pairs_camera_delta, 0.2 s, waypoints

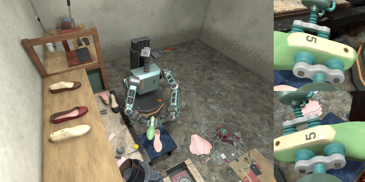R 121 316 1394, 73 53 43, -13 73 -68, 0. L 170 303 1404, -80 31 51, 19 -68 71, 0. Camera 1720, -1 -71 -71

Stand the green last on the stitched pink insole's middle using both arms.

R: position x=+45 y=+24 z=+9 rotation rx=-0.6 ry=+0.2 rz=+1.9 | L: position x=+44 y=+19 z=+7 rotation rx=+0.8 ry=+2.0 rz=+0.8
